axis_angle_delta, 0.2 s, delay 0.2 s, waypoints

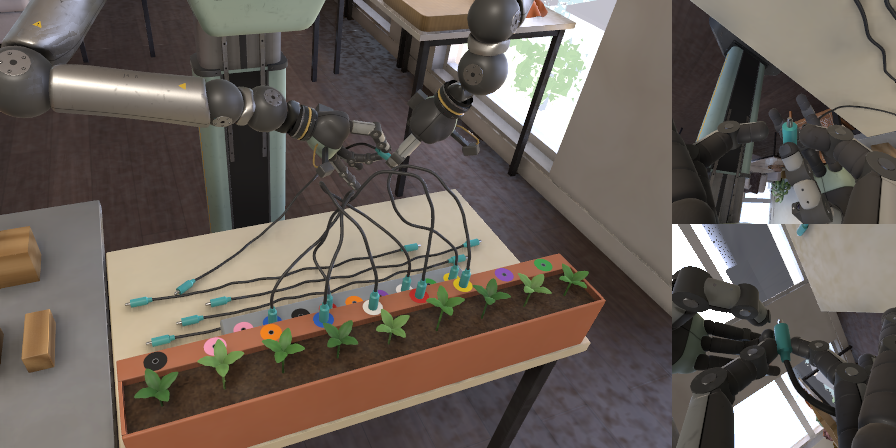R 411 142 179, 16 90 -41, -38 -33 -86, 6, tips 0 -13 144, 23 87 141, 0 11 146, -23 78 145. L 429 171 173, -38 -32 -87, 65 -76 0, 24, tips 0 22 129, 23 -101 131, 0 -20 131, -23 -102 129. Base. Camera 1162 -278 711, -70 32 -64, 36 93 7

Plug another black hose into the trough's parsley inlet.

right position: -0.2 -0.7 0.4; gripper: 0.0; thumb: 0.0 2.8 -1.6; index: 0.0 0.0 0.0; middle: 0.0 -4.1 -2.9; ring: 0.0 0.0 0.0
left position: 1.0 3.4 1.3; rotation: 0.71 0.70 0.06 0.1; gripper: 2.5; thumb: 0.0 0.0 0.0; index: 0.0 -0.2 -0.2; middle: 0.0 -0.1 -0.1; ring: 0.0 0.0 0.0
base: 0.0 0.0 0.0
